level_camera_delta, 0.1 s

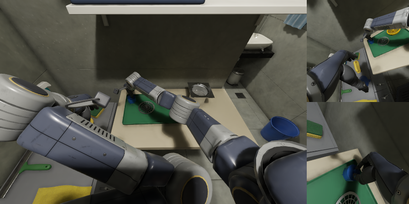R -155 591 589, 9 99 6, -55 0 84, 3, tips 15 33 124, 16 58 125, 6 44 71, -10 40 63, -21 40 57. L -197 331 214, 0 100 0, 22 0 -98, 96, tips 15 12 123, 21 -106 124, 4 -106 125, -13 -107 122, -28 -104 102. Base. Camera 658, 0 75 67, 100 0 0

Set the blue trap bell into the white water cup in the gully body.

R515476501500500500498t501516495i502486495m500500498r500500498l501500498 L500500500 B500500500
